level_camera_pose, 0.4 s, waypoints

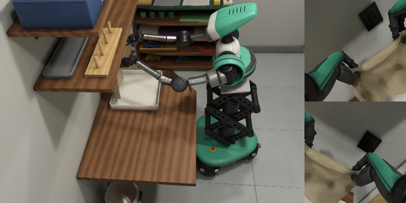R -361 1284 1753, -47 87 -11, -88 -47 9, 4, tips 12 31 123, 21 47 125, 4 53 124, -12 48 120, -28 88 109. L -379 1286 1576, -44 88 15, 86 46 -21, 4, tips 17 -32 123, 22 -49 125, 4 -54 122, -13 -48 122, -27 -85 110. Base. Camera 1552, -5 71 70, 100 7 0
R410821688453587489412453509004t500500500i500500500m500500500r500500500l500500500 L405822644456588515586546479004t500500500i500500500m500500500r500500500l500500500 B500500500

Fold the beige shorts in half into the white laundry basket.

R410825688452587489412453510000t506528488i498483492m501495497r500499499l501500500 L405826644456589515586546479000t502475489i497518491m500502499r501500499
